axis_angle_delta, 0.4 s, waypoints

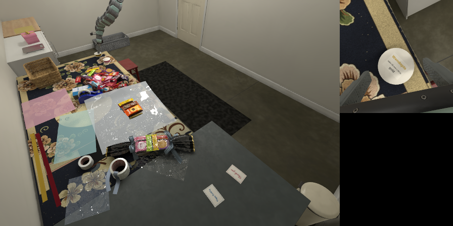R 381 -190 60, 35 -8 -93, -23 -97 0, 110. Base. Camera 838 1864 976, -41 -55 -73, -80 60 0

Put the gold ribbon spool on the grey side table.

position: 1.4 -0.2 -3.5; rotation: -0.83 -0.39 -0.40 0.4
base: 0.0 0.0 0.0
